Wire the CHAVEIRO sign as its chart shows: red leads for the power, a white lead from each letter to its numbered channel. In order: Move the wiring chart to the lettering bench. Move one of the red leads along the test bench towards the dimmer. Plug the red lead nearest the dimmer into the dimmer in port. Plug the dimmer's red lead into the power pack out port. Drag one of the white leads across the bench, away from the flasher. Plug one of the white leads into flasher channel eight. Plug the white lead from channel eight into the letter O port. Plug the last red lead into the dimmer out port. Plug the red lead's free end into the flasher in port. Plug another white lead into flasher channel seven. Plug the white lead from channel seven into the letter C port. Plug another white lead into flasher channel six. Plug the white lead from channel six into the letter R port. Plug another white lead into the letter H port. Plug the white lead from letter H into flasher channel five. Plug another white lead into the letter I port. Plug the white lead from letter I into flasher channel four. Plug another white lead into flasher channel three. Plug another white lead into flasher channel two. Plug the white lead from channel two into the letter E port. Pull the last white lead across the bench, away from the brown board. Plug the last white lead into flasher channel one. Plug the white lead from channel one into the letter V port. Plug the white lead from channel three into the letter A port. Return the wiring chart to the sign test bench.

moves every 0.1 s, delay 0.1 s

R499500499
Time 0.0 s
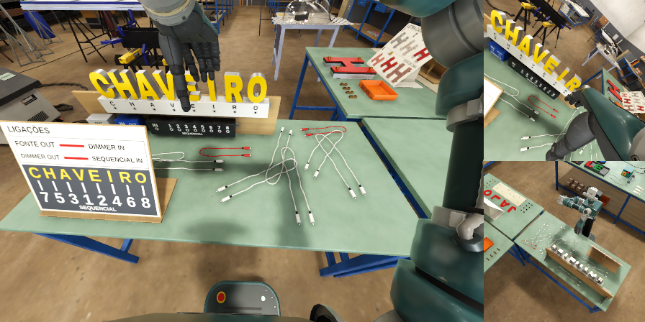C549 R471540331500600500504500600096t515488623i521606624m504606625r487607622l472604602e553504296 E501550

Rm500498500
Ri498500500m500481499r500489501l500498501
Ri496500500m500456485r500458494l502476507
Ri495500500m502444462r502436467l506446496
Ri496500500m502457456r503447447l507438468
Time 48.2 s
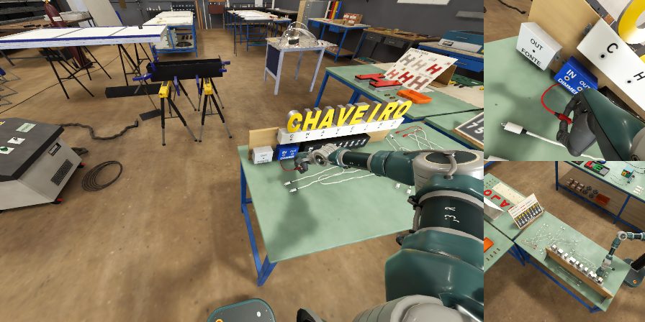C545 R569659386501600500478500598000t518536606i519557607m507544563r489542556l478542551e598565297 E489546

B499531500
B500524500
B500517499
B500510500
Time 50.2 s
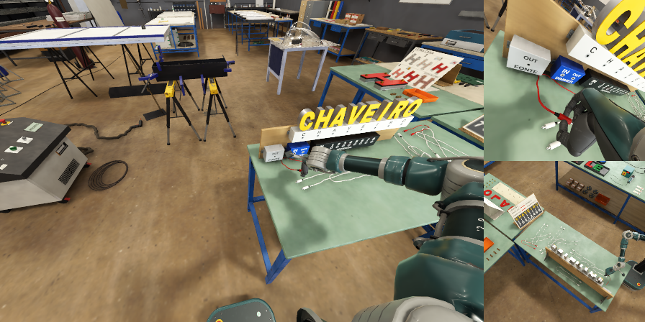C545 R567650373500600500537500593000t518536606i519557607m507544563r489542556l478542551e602562289 E489546

R498494481500518499500
R499495481499519499500
R498496481499519500500
R498496481500518500500
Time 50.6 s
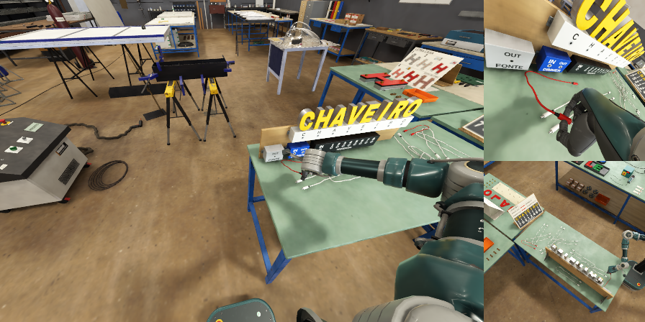C545 R567648365500600500561500579000t518536606i519557607m507544563r489542556l478542551e602563288 E489546

R498495481500518500500
R498496481499519500500
R498496481499519499500e496497506
R498497481500518499500
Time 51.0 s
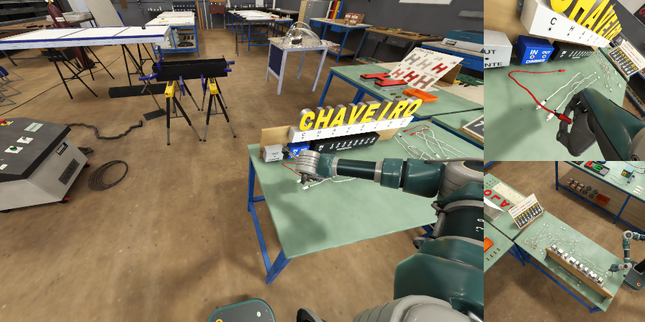C545 R566646357500600500581500559000t518536606i519557607m507544563r489542556l478542551e602563289 E489546

R499496481500518500500
R499498480499519500500
R498498480499519500500
R498498481500518499500
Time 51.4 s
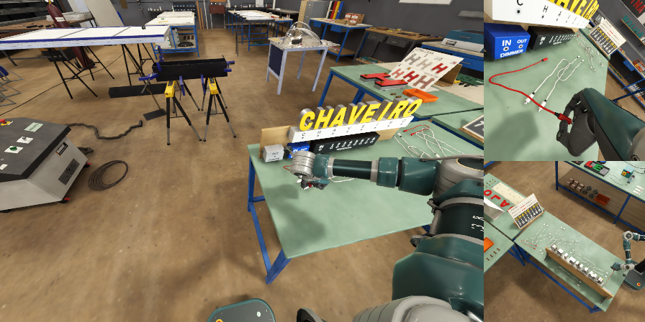C545 R566645349500600500594500534000t518536606i519557607m507544563r489542556l478542551e600563291 E489546

R498498481500518499500
R498498481500519500500
R498499481499519500500
R498499481499518500500
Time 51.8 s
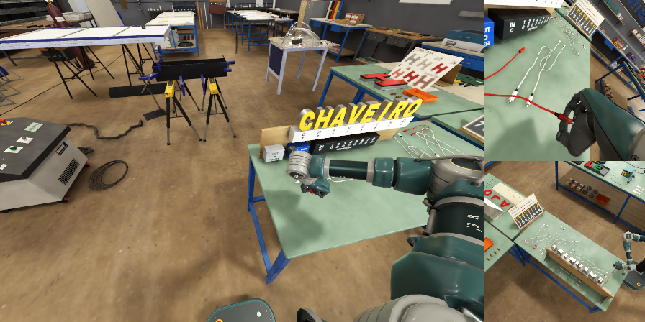C545 R565645342500600500600500507000t518536606i519557607m507544563r489542556l478542551e600564292 E489546

R498499481500518500500
R499500481500519500500
R499501481500519500500
R498501482500518500500
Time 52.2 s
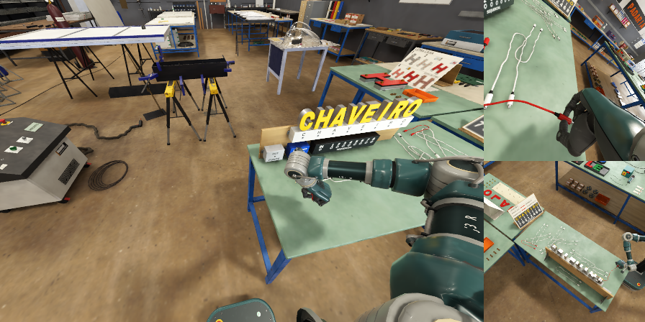C545 R565645334500600500598500479000t518536606i519557607m507544563r489542556l478542551e599565292 E489546

R498502481499518499500t501506498i502492496r500501500
R498503482499519499500
R499503483500519500500
R499504482500518500500
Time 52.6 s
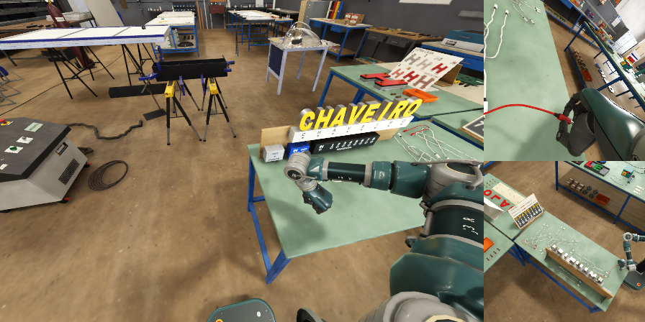C545 R564646326500600500588500453000t518535606i520556607m507544563r490543556l478542551e599567292 E489546

R499505482500518500500
R498506483500518500500
R498507484500518500500e503500496
R498509485500518500500
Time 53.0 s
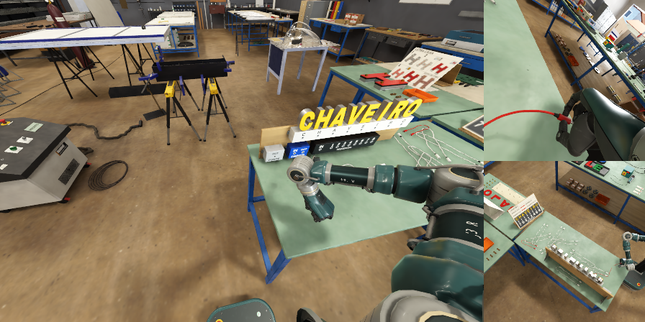C545 R564649319500600500572500431001t518535606i520556607m507544563r490543556l478542551e601568290 E489546

R499511487500516500500
R499517489500512500500
R500519492500508500500
R499513495
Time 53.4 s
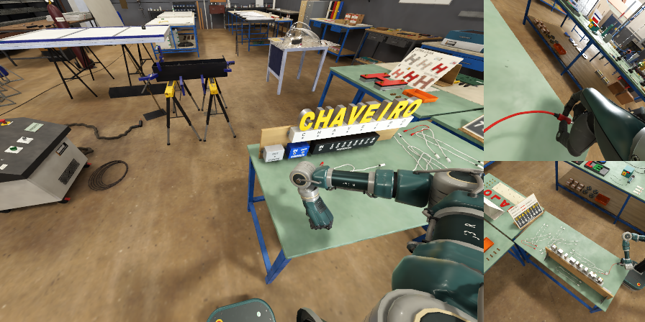C545 R563655315500600500556500417001t518535606i520556607m507544563r490543556l478542551e601570288 E489546

hold
hold
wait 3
R500500500
hold
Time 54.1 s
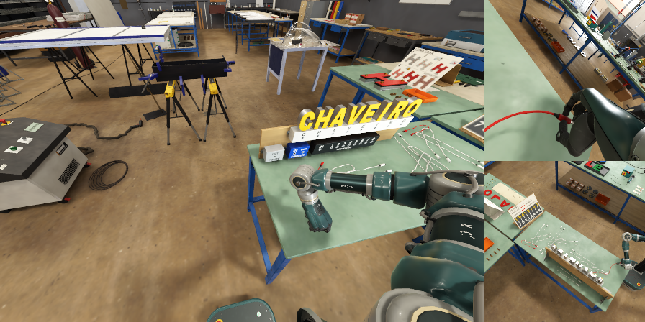C545 R563658314500600500555500416001t518535606i520556607m507544563r490543556l478542551e601571289 E489546

hold
hold
R500506499500501500500
R500513499
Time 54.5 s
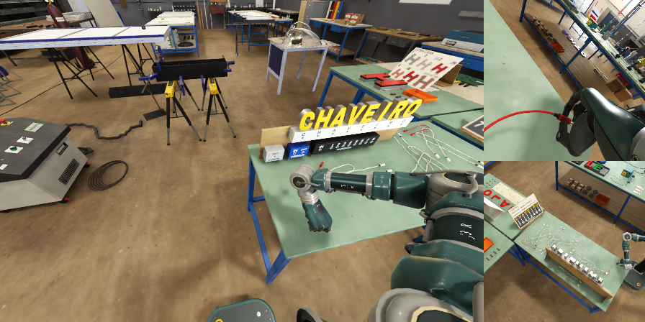C545 R564658314500600500555500416001t518535606i520556607m507544563r490543556l478542551e601571289 E489546

R500516499t501508497i500493496
R500516499501500500500
R500515499
R499512499
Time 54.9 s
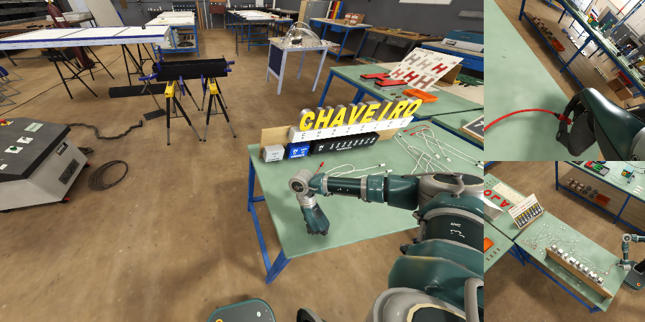C545 R564665314500600500554500416000t518535607i519556607m507544563r490543556l478542551e600574290 E489546

R499506499
hold
hold
Rt501506497i501495497
R499500499t500502499i500498499
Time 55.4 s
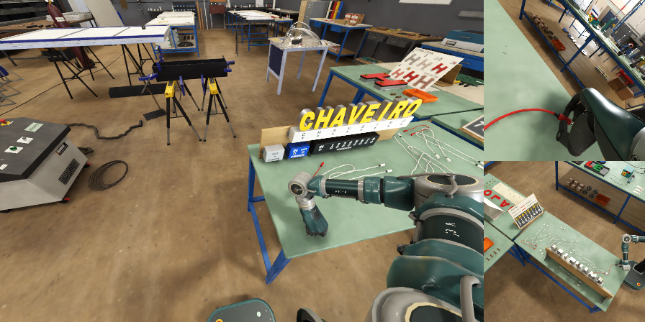C545 R564668314500600500554500416000t518535607i519556607m507544563r490543556l478542551e599575290 E489546

Rt500499500i500501500
Rt500498500i500501500
Rt500498500i500502500
Rt500498500i499502500
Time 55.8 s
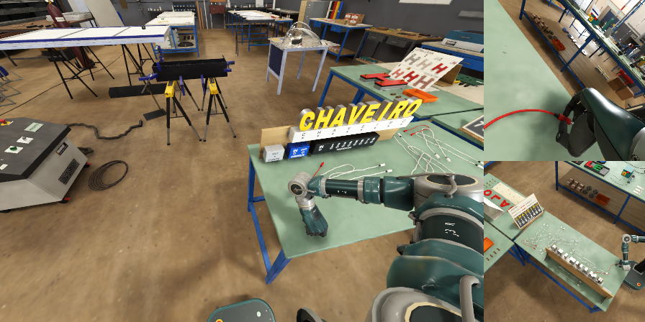C545 R564668314500600500554500416003t518533607i518558608m507544563r490543556l478542551e599575290 E489546

Rt500495500i499507500m500500502r500499501l500499501
Ri499506500m500499506r500499502l501497503
Rm500498507r500498506l501497504
Rt500500499m500499507r500499504l501499505
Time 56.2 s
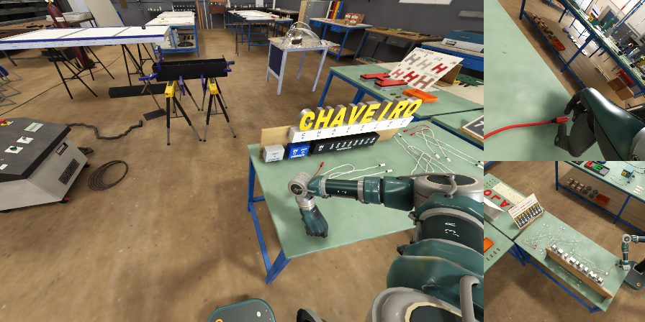C545 R564668314500600500554500416011t518529607i518564608m507544567r490542557l478540553e599575291 E489546

Rt500501500m500500505r500497504l501500504
Rm500501504r500499505
R500500499l500500502
R500501499l500500502
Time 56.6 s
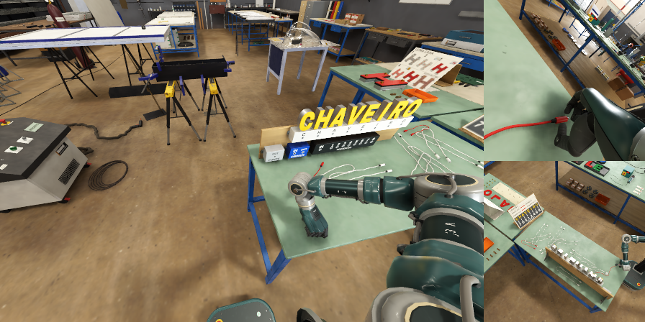C545 R564668314500600500554500416010t518529607i517565608m507543573r490540564l479539557e599575291 E489546

R498499498
R494487495r500500501
R489474492l501500501
R486471490
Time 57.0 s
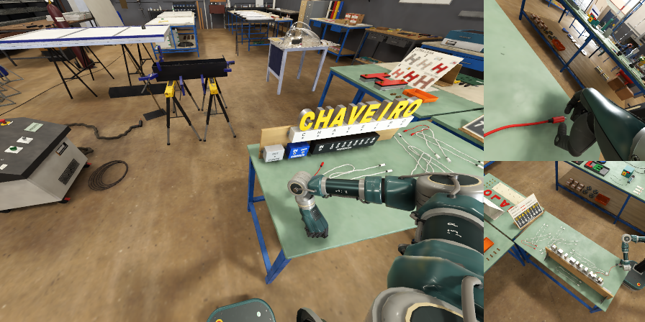C545 R562664313500600500554500416010t518529607i517565608m507544574r490540566l478539559e599574290 E489546

R486476490
R491486494
R496495497
hold
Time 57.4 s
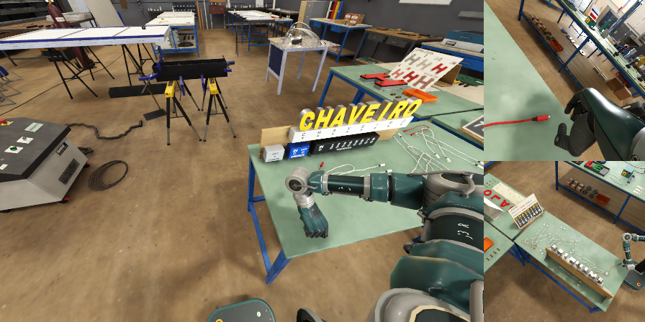C545 R558656310500600500554500416010t518529607i517565608m507544574r490540566l479539559e601572289 E489546

hold
B500497500
B500489501
B501479501
B502469502
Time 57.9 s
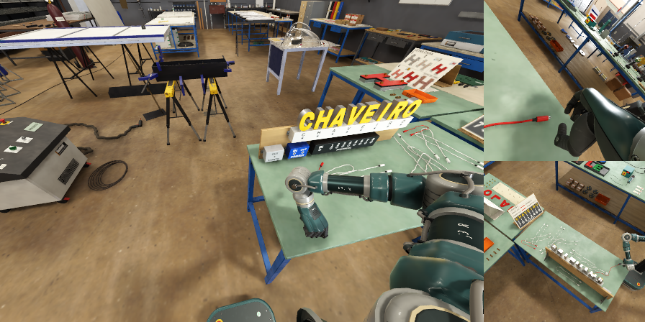C545 R558656310500600500554500416010t518529607i517565608m507544574r490540566l479539559e602572289 E489546

B502462502
B502459503
B502460503
B502465502
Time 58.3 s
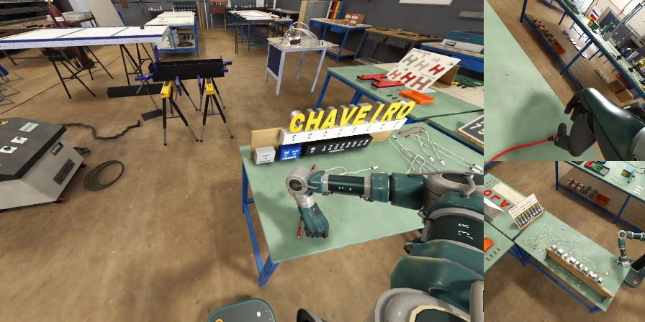C545 R558656310500600500554500416010t518529607i517565608m507544574r490540566l479539559e601572289 E489546

B501473502
B500483501
B500493501
hold
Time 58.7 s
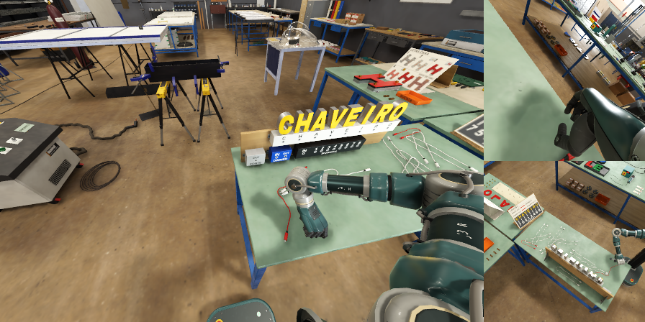C545 R557656310500600500554500416010t518529607i517565608m507544574r490540566l479539559e599572289 E489546

hold
hold
hold
hold
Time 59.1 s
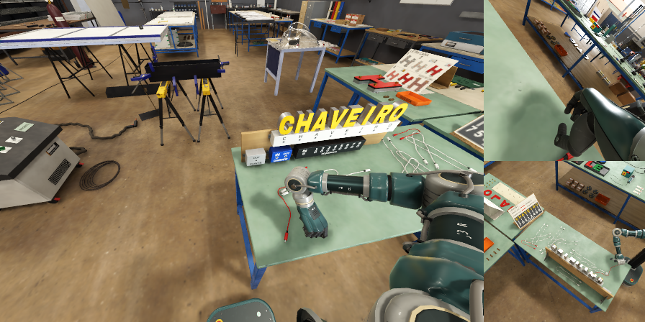C545 R558656310500600500554500416010t518529607i517565608m507544574r490540566l479539559e601572289 E489546

hold
hold
hold
R501488511503497496500
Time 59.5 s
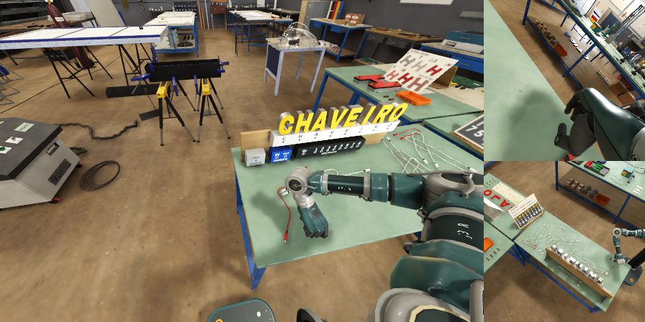C545 R558656310500600500554500416010t518529607i517565608m507544574r490540566l479539559e600572289 E489546

R503479524505494493500
R504480535507492491500
R505486543508491490500
R506492547509490490500
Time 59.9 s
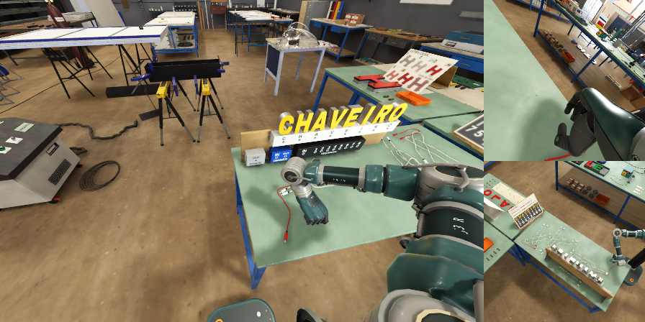C545 R560649323510599508561500421010t518529607i517565608m507544574r490540566l479539559e598570293 E489546

R507496549509490490500
R507499549510491490500
R507501549510491491500e480500518
R508504549510491491500e480500517
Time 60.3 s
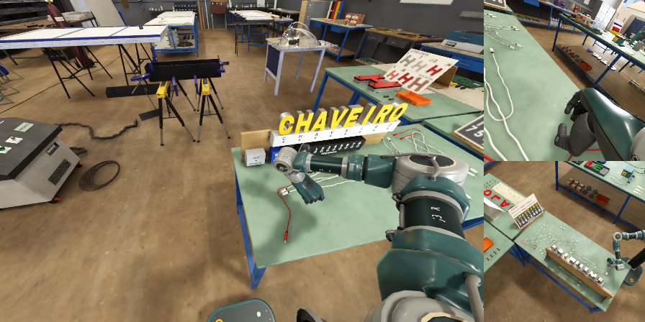C545 R565648344522595523572500430010t518529607i517565608m507544574r490540566l479539559e591570300 E489546

R509507549510491492500e480504515
R509510548510491493500e480506514
R509514546510492493500
R509517543510492494500
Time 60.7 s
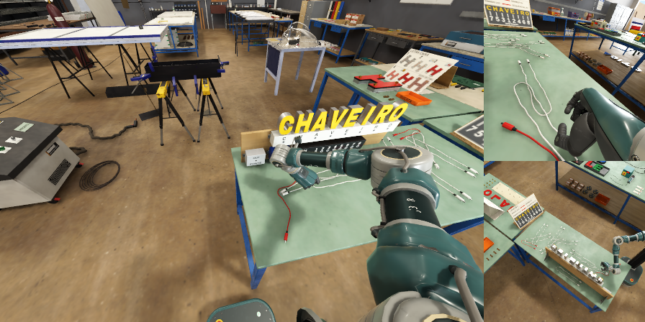C545 R570651366529588538580500440010t518529607i517565608m507544574r490540566l479539559e582571307 E489546

R510520538509493495500
R510523529506495496500
R508523521504497498500
R504515511
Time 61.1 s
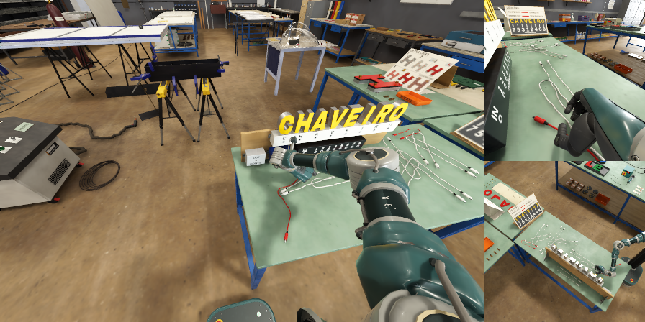C545 R574660382531582549585499447010t518529607i517565608m507544574r490540566l479539559e573577312 E489546

hold
hold
hold
hold
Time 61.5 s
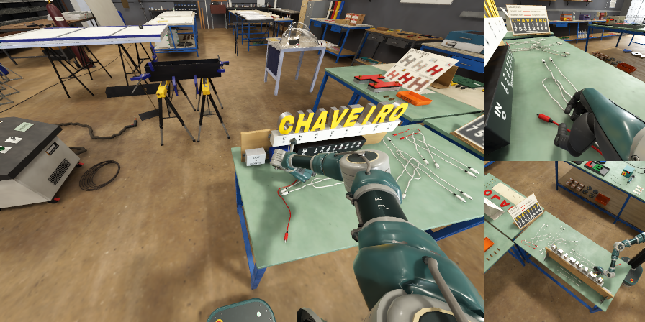C545 R575662384531581550585500448010t518529607i517565608m507544574r490540566l479539559e571580313 E489546

hold
hold
R498500498
hold
R499499499
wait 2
R505499505
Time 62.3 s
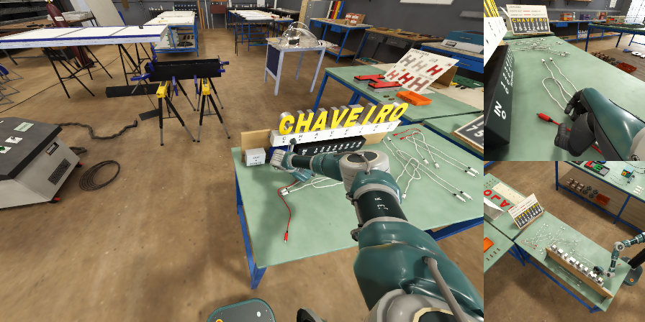C545 R575662384531581550585500448010t518529607i517565608m507544574r490540566l479539559e571580313 E489546

R511500512
R514504515500499500500
R513507515500498500500
R510512511
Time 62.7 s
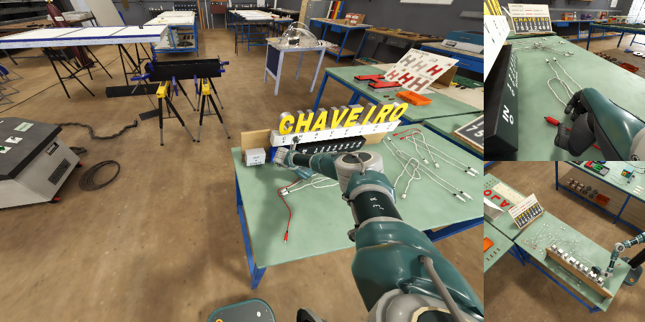C545 R580664389530581550586500448010t518529607i517565608m507544574r490540566l479539559e568581313 E489546

R507515506500499499500
R503514502
R501512500501499500500
R500508499
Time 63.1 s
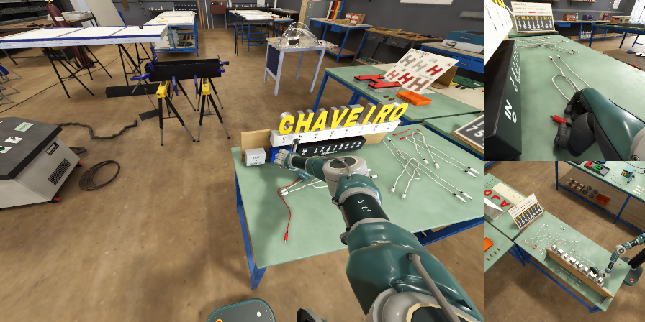C545 R583669393530581550586499449010t518529607i517565608m507544574r490540566l479539559e563586314 E489546

R500508500
Rl499500501
hold
Rr500501500
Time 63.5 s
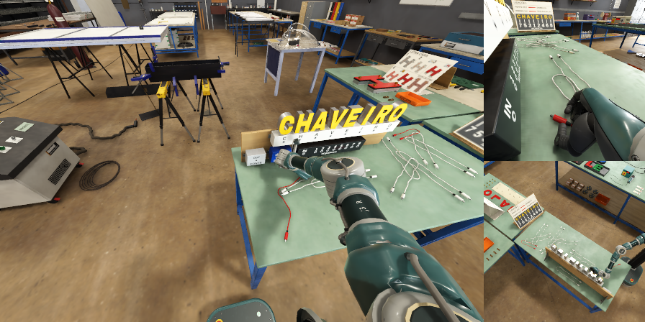C545 R583670393529582549586499450010t518529607i517565608m507544574r490540566l479539559e563587315 E489546

R499506500l500500501
R498504501
R498503501t500505500i501495500l501500500
R498502500
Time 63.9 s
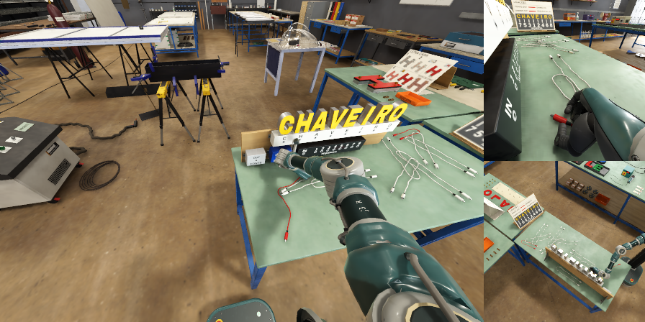C545 R582670393529582549586499450010t518529607i517565608m507544574r490541567l478539560e562587315 E489546

R499502500i501495500
Ri500495500r500499500
Ri500495500
Rt500501500i501495500
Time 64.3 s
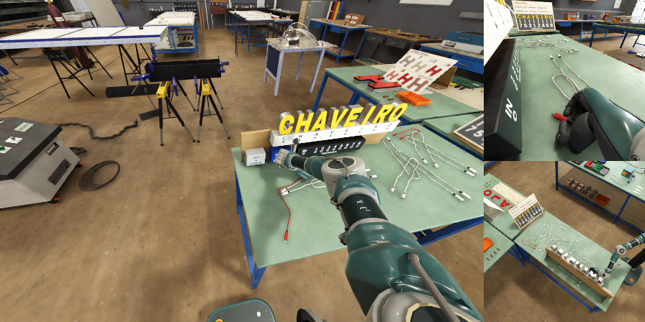C545 R582669393529582550587499450002t518534607i518559608m507544574r490540567l479539560e562587315 E489546

Ri500499500
Rt500502498i501497498r500500499l500500499
Rt500506497i501494497m500500497r500500497l500500497
Rt501508495i502491495l501500497
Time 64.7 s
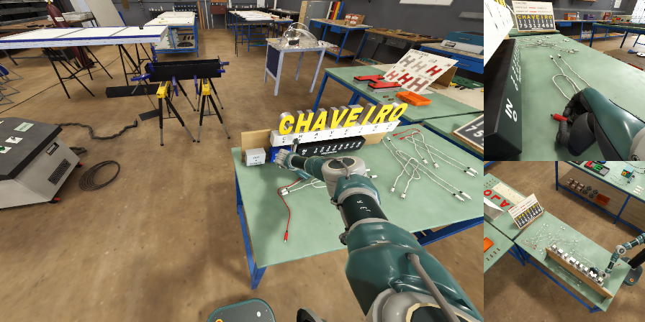C545 R582669393529581550587499450001t518534606i519557608m507544574r490540567l479539559e563587315 E489546

Rt501508496m500500497r500500497
Rm500500497r500500497l501501497
R497500500m500500497r500500497
R497496500m500500497r500500497
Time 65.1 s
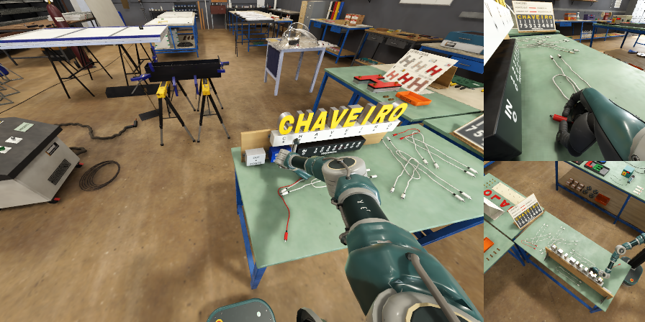C545 R582669393529581550587499450000t518535606i520556608m507544570r490540563l479540556e563587315 E489546

R498491499m500500497r500500497l500500498
R499485498
R499478498t501506497i500494497m500500497r500501497l500500498
R499473498t500503498i499496498m500500497l500501498
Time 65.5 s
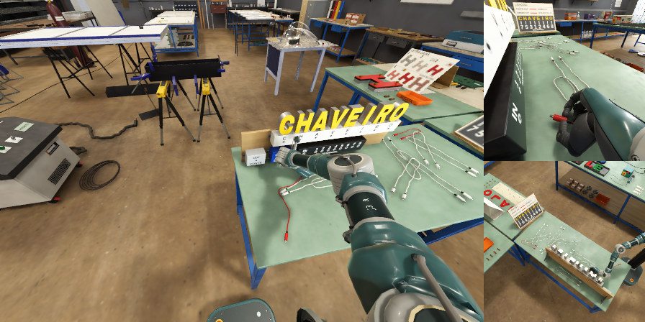C546 R582665393529581551587500450000t518535606i520556608m507544566r490540560l479540554e565584314 E489546

R499478499m500501498
R500490498r500501499
R499498498m500500501r500501499
hold
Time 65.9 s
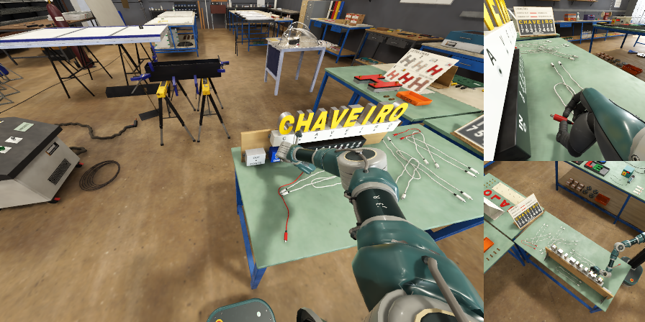C545 R582658393529581551587500450001t518534606i518556608m507545564r490542558l478541552e569579314 E489546

hold
R496494497500497501500
R491486493501493503500
R486484489502489504500
R481490487502486505500
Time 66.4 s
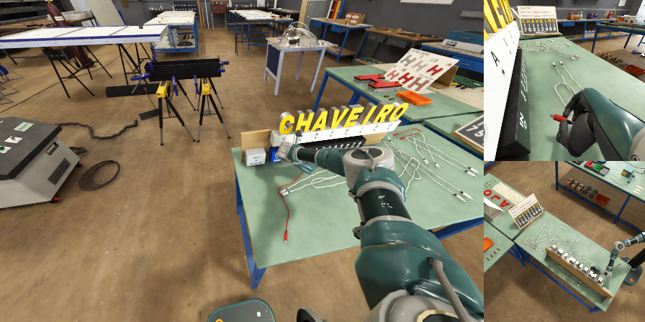C546 R580656392525581553589502454001t518534606i518556608m507544565r490542558l478541552e573576312 E489546

R477496486502485506500t500504498i501495497
R474500486502485507500i501495498
R473502487502484507500
R473504489501484507500
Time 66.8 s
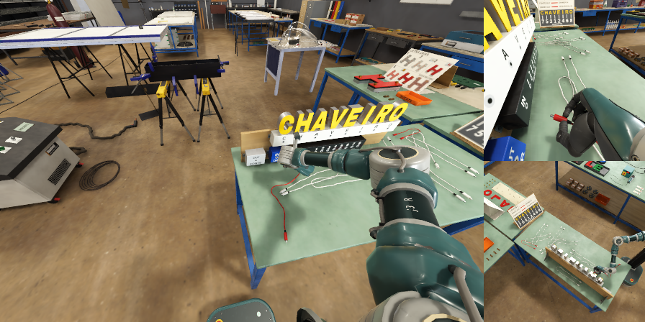C545 R570654387506581559596511474001t517534606i518556608m507544565r490542558l478541552e583571307 E489546

R473506491501484507500i501495497
R473507493501484507500l500500501
R473506497500485506500e502500498
R474506502499486506500e499498501
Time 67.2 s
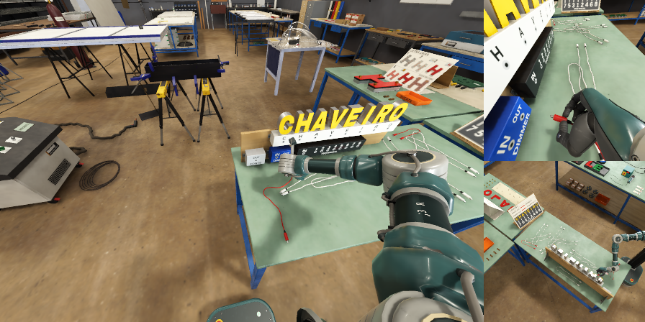C545 R557656384484579559598522498001t517534606i519556609m507544565r490542558l478541552e587571303 E489546

R477505509499488505500
R482503517500491504500
R489501516500495502500l501500500
R495500507500498501500
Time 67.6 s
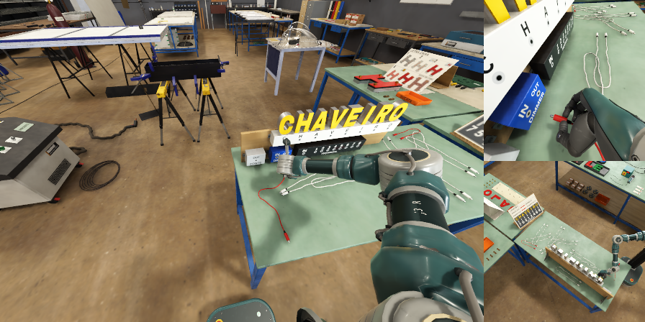C545 R547658388468578554595529515001t517534606i519556608m507544565r490542558l478541553e585571305 E489546

hold
hold
R500499498
hold
